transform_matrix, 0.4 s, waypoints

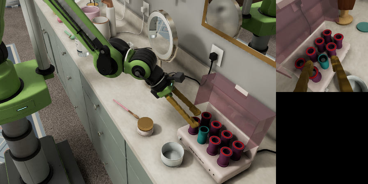R 645 586 150, 51 50 -70, 70 -71 0, 43. Camera 1092 135 758, -68 36 -63, 48 88 -1
matrix: 0.500 0.700 0.509 0.645 0.491 -0.714 0.500 0.586 0.713 0.000 -0.701 0.150; gripper: 0.043

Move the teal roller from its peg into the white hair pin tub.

matrix: 0.505 0.700 0.504 0.675 0.499 -0.714 0.492 0.612 0.704 0.003 -0.710 0.104
